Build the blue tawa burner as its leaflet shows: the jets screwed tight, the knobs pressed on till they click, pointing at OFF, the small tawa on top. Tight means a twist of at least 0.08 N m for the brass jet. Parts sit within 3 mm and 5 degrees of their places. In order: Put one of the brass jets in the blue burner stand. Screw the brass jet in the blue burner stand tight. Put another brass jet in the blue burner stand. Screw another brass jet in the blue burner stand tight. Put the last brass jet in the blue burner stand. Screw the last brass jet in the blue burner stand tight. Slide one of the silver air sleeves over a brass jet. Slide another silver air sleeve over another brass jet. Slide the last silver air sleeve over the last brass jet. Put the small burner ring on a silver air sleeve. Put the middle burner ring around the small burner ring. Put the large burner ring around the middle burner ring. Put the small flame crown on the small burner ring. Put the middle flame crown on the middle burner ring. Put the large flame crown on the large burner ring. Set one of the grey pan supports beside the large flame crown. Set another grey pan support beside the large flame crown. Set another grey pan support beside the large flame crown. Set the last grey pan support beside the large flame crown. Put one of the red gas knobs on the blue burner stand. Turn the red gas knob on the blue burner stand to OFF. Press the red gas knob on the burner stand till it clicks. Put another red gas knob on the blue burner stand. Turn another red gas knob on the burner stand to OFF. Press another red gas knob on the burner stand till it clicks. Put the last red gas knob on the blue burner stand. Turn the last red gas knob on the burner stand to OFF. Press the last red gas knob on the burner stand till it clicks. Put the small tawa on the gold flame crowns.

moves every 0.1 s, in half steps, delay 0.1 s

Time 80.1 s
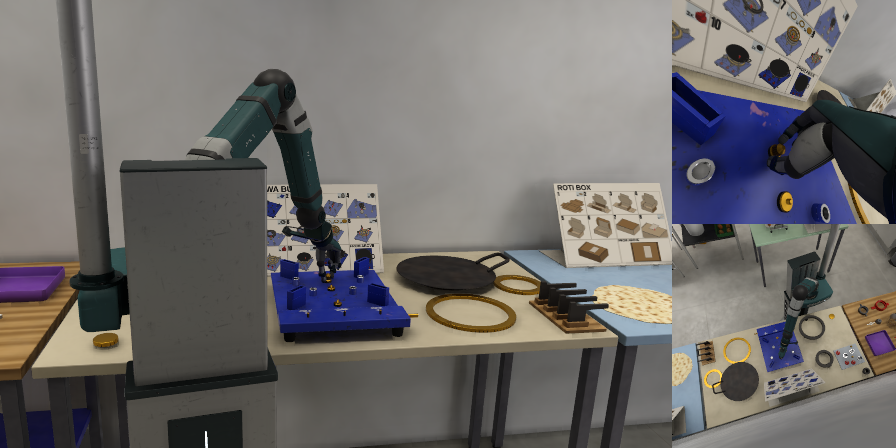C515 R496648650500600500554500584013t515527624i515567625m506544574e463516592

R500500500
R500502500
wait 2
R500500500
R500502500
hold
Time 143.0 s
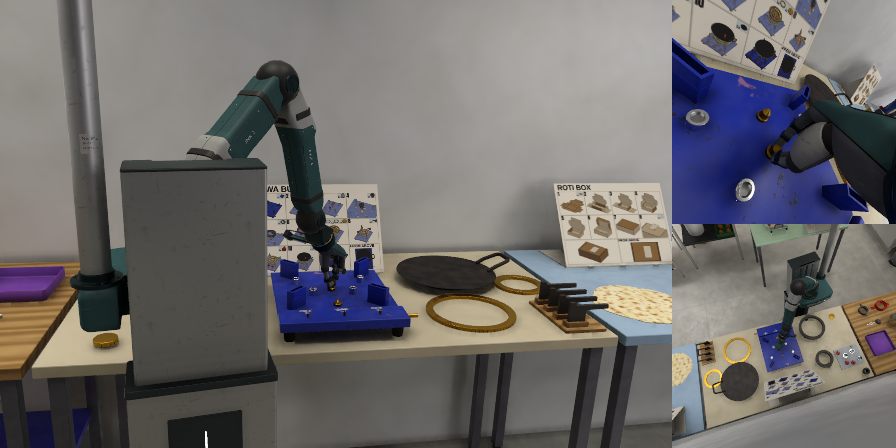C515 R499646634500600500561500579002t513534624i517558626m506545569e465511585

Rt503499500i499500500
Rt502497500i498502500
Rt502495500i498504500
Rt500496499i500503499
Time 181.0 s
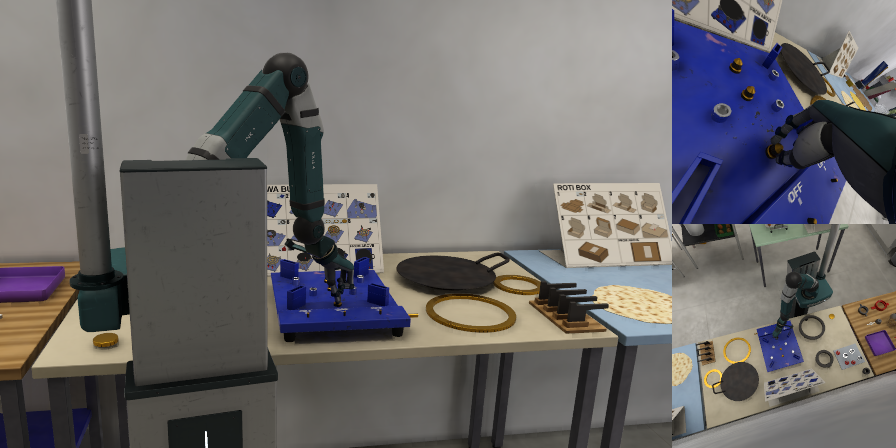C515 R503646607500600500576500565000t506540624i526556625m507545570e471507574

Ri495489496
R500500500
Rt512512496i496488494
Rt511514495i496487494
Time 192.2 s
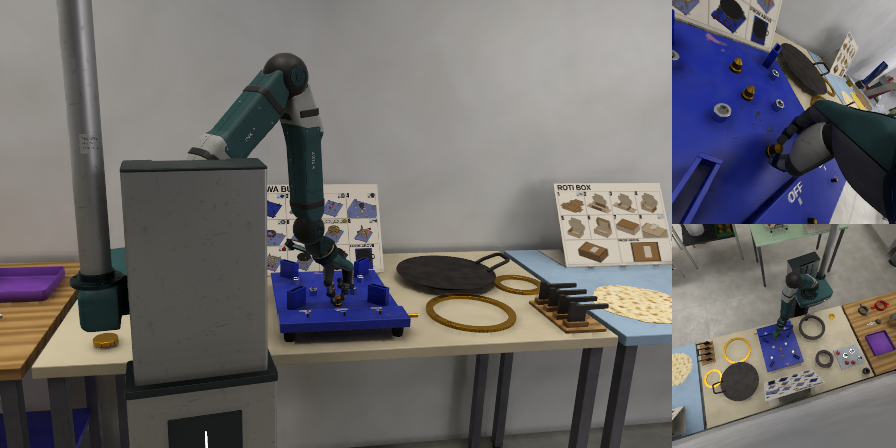C515 R503646607500600500576500565007t511532624i521563625m507545570e471507574

Rt493507500i506494500
Rt502510499i499491498
Rt510514498i495486496
Rt512515497i494485495
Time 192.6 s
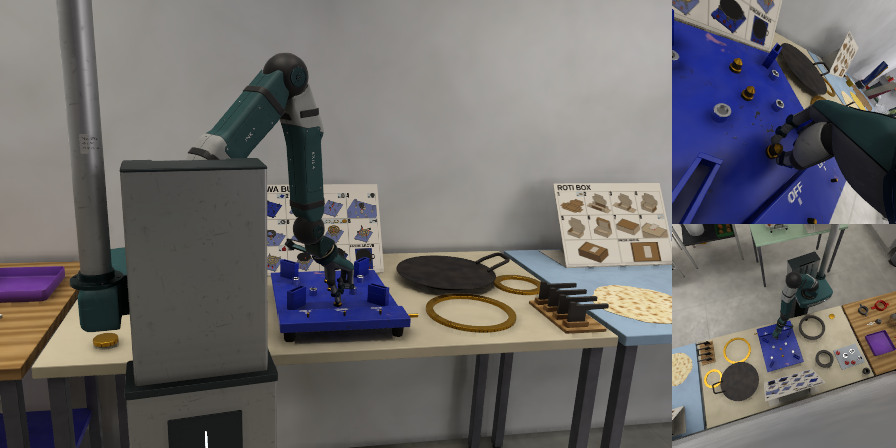C515 R503646607500600500576500565000t505539624i526557625m507545570e471507574

Rt513509498i495489496
Rt513509498
Rt513510497i496488495
Rt513512496i496487494
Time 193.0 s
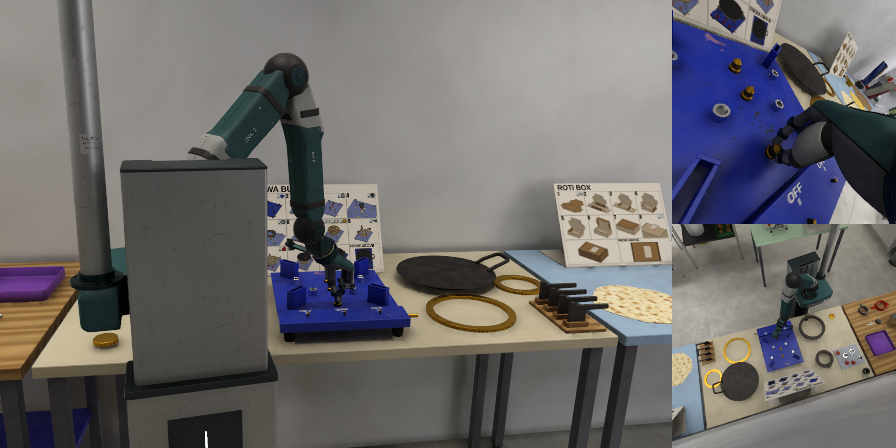C515 R503646607500600500576500565000t508539624i523557625m507545570e471507574

Rt513513495
Rt512515494i497485493
hold
Ri500484494
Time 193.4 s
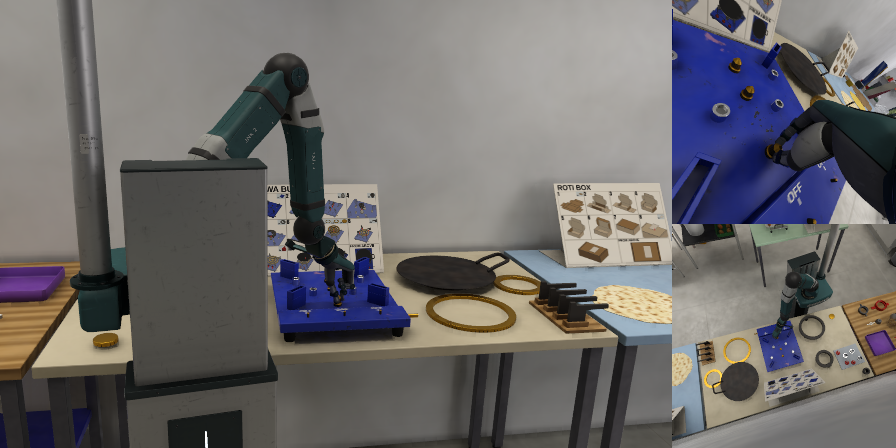C515 R503646607500600500576500565000t511537624i516559625m507545570e471507574

hold
Rt505498500i500502500
Rt505494500i500505500
Rt504495500
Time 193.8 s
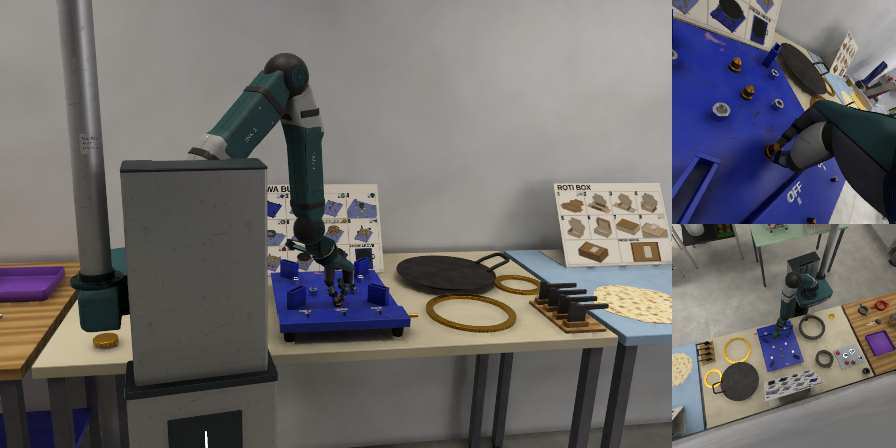C515 R503646607500600500576500565003t513535624i516560625m507545570e471507574

Rt498497500i504503500
Rt491501500i508499500
Rt488505500i511496500
Rt490507500i508494500
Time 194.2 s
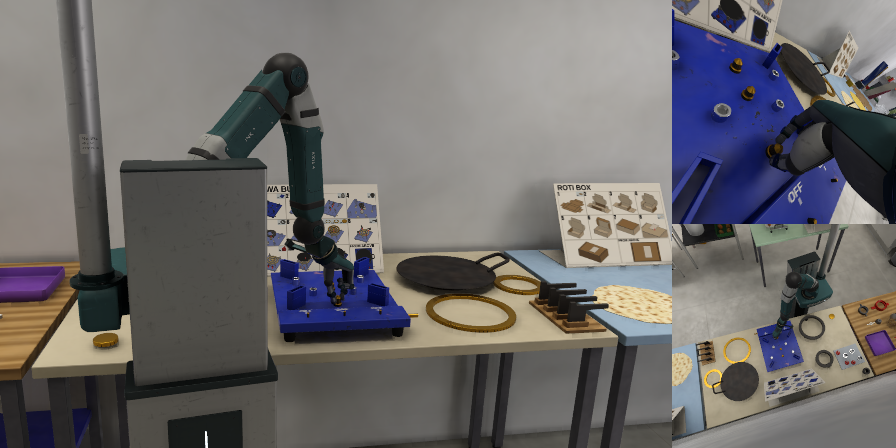C515 R503646607500600500576500565008t510531625i522563625m507545570e471507574

Rt498509499i502492499
Rt507512498i496488497
Rt512515497i494485495
Rt514509498i495488496
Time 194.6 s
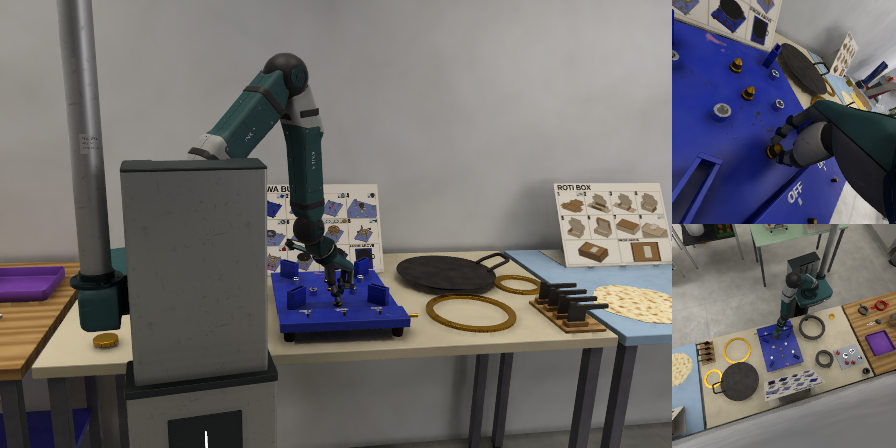C515 R503646607500600500576500565000t506540624i526556625m507545570e471507574

Rt513509498
Rt513510497i495488495
Rt512512496i496487494
Rt511514495i496486494
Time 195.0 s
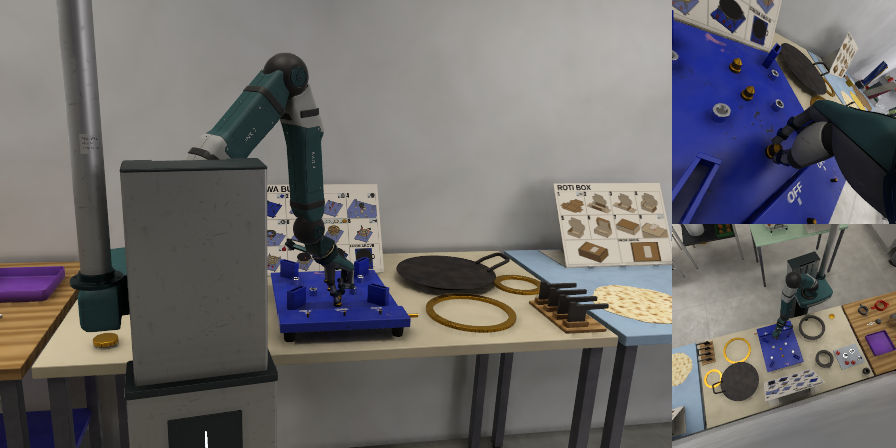C515 R503646607500600500576500565000t510537625i523558626m507545570e471507574

Rt510516493i497486493
Ri497485493
Rt509518493
R500500500
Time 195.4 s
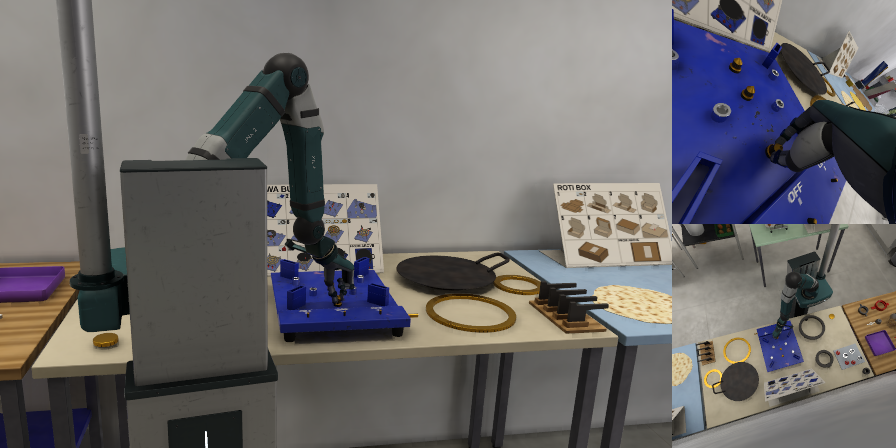C515 R503646607500600500576500565002t514535624i518559625m507545570e471507574

Rt502500500i499501500
Rt501497500i499504500
Rt501496500i499505500
Rt498497500i501503500
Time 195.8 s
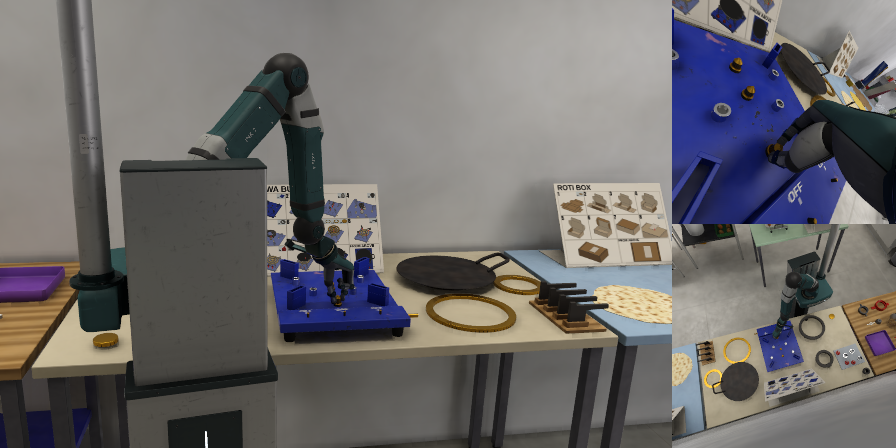C515 R503646607500600500576500565005t516533625i516562625m507545570e471507574

Rt492499500i506501500
Rt488503500i510497500
Rt489506500i511495500
Rt495507499i505493499
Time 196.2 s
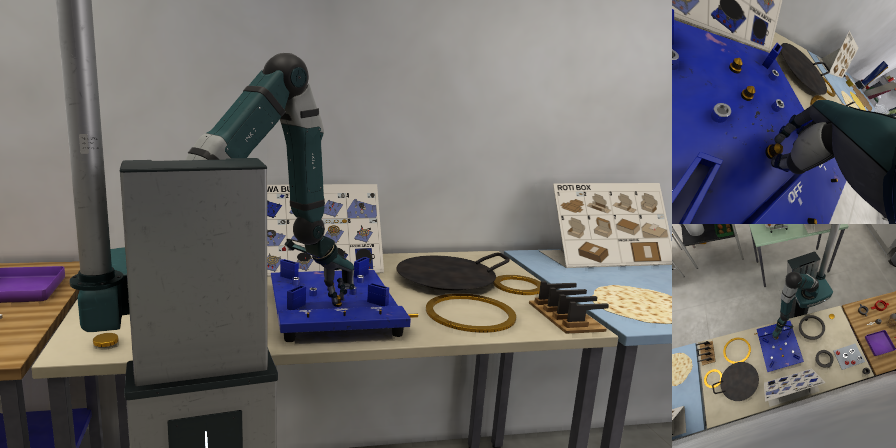C515 R503646607500600500576500565005t505533625i526561625m507545570e471507574

Rt504511498i499489497
Rt511515497i494485495
Rt512514497i494485495
Rt513509498i495489496
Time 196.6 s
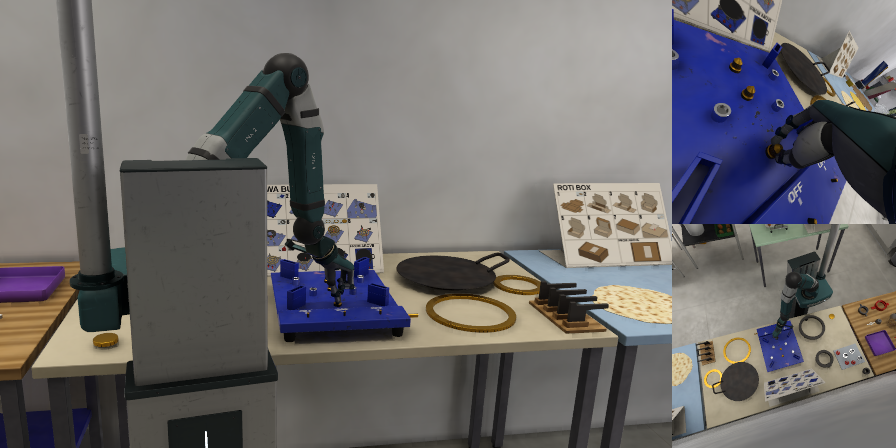C515 R503646607500600500576500565000t507540624i526555624m507545570e471507574

Rt513510497
Rt513511496i496488495
Rt512513495i496488494
Rt512515495i496487494
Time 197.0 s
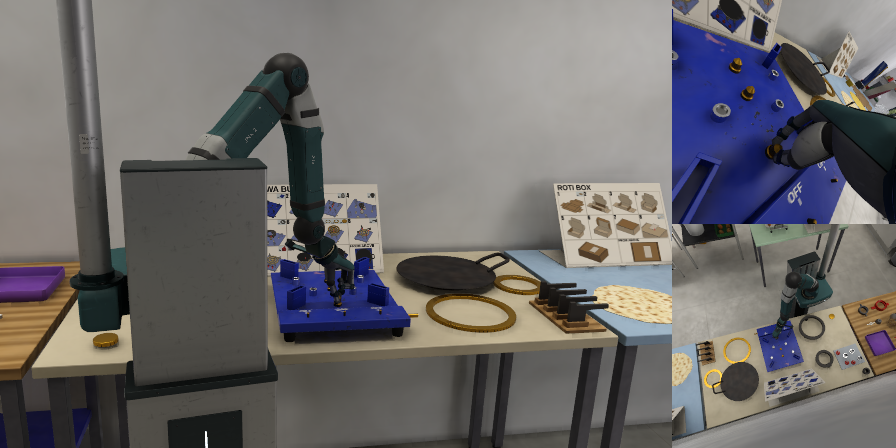C515 R503646607500600500576500565000t509537624i523557625m507545570e471507574

Rt511516494i496486494
hold
Rt510518493
hold
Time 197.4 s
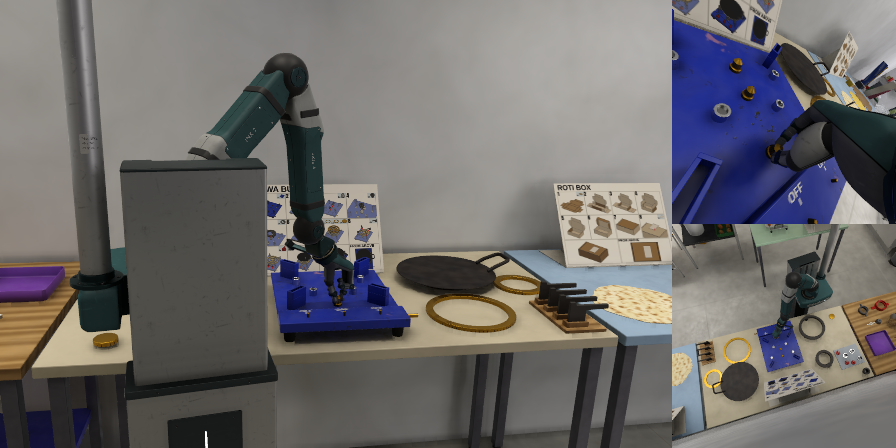C515 R503646607500600500576500565002t514535625i517559625m507545570e471507574

Rt503498499i498503500
Rt502496500i498505500
Rt501496500i500505500
Rt495498500i505502500
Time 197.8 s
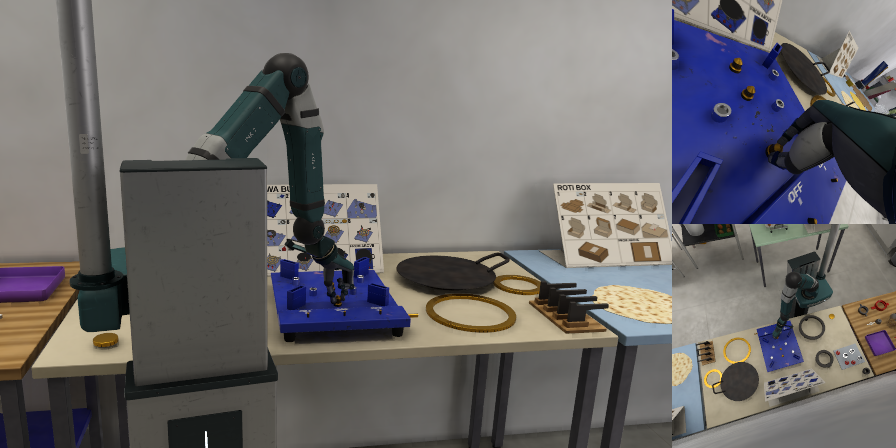C515 R503646607500600500576500565007t516532625i515563625m507545570e471507574

Rt490502500i510499500
Rt488505500i511495500
Rt492507499i507494499
Rt500509499i500491498
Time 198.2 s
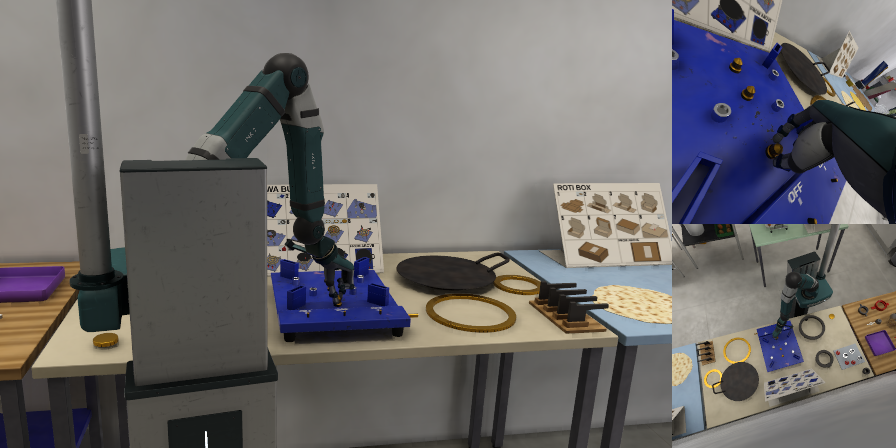C515 R503646607500600500576500565002t504535624i527560625m507545570e471507574

Rt508513498i495487496
Rt512515497i494485495
Rt513510498i495489496
Rt513510498
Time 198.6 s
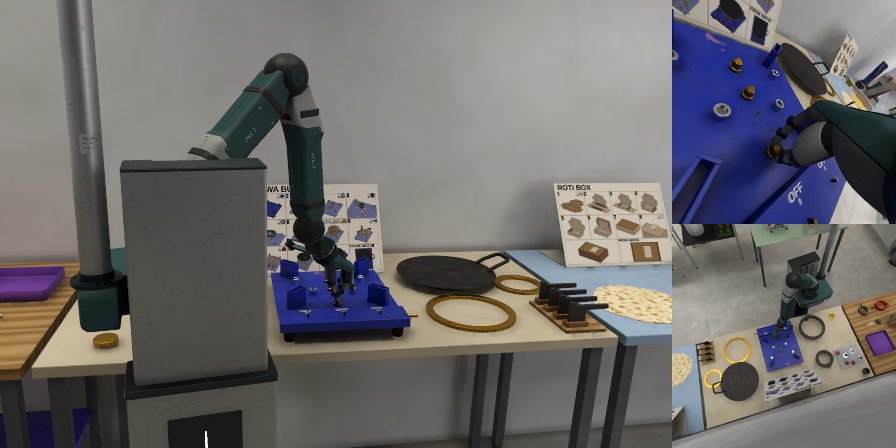C515 R503646607500600500576500565000t507539624i525556625m507545570e471507574

Rt513511497
Rt512513496i496488495
Rt512514494i496487494
Rt512515494i497486494
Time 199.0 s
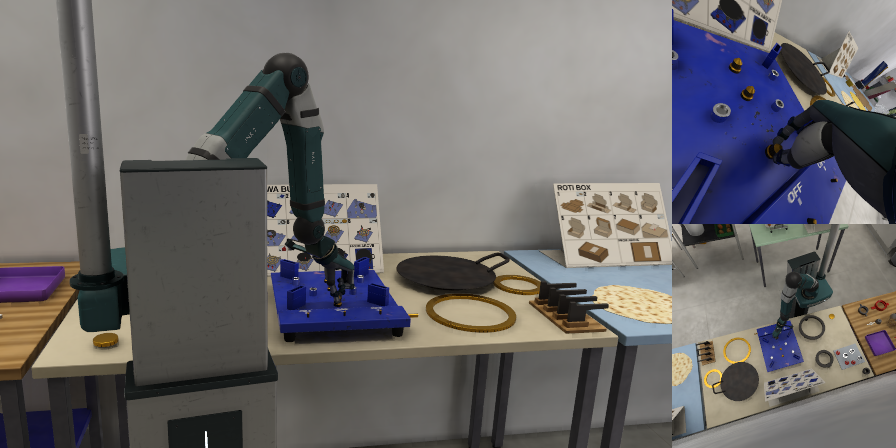C515 R503646607500600500576500565000t510537625i521558625m507545570e471507574

Rt511516493i498485493
Rt510518493
Ri500484494
Rt504499500i499501500
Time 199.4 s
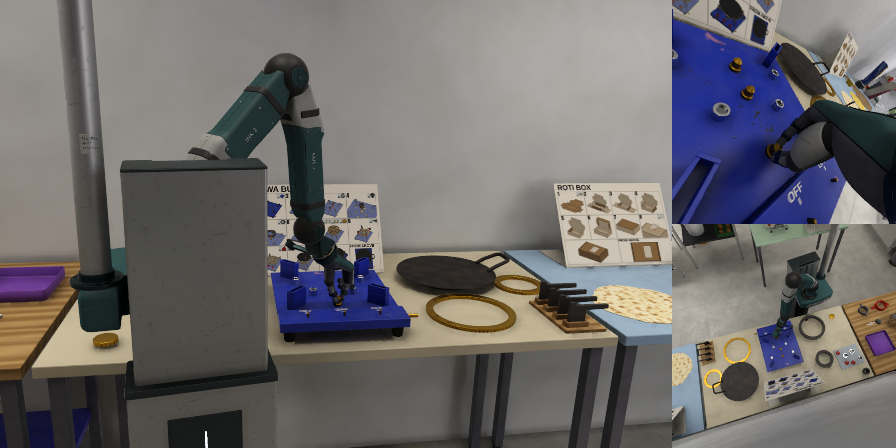C515 R503646607500600500576500565001t514536624i516559625m507545570e471507574

Rt504496500i499504500
Rt503495500i499505500
Rt498497500i502503500
Rt491500500i507500500
